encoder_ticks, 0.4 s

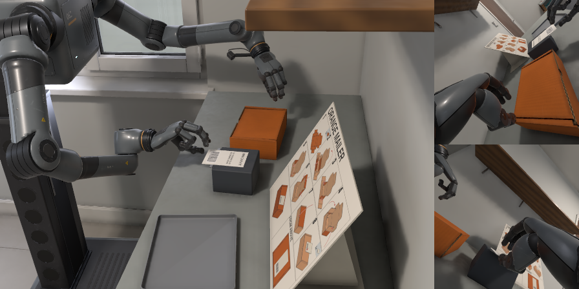R joints 10 47 -72 103 -78 -81 120, 468 -139 93, 86 -13 -49, 49 -8 87, 17, tips 17 31 122, 25 65 124, 6 65 124, -13 40 66. L joints 32 34 -23 86 73 -57 -50, 672 138 121, 29 -16 -94, -36 90 -26, 30, tips 16 -23 123, 26 -70 125, 6 -70 125, -13 -40 66. Torso joints 700. Base. Camera 647 -1302 778, -10 86 -50, 99 9 -5
2158,2582,1229,3219,1161,1121,3417,17,17,31,122,25,65,124,6,65,124,-13,40,66,2416,2439,1783,3028,2874,1403,1481,30,16,-23,123,26,-70,125,6,-70,125,-13,-40,66,700,0,0,2048

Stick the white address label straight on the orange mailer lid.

2153,2598,1216,3147,1091,1086,3518,20,17,27,123,26,66,124,6,67,125,-13,40,67,2414,2440,1785,3030,2875,1404,1480,30,16,-23,123,25,-70,125,6,-70,124,-13,-40,67,700,0,0,2048
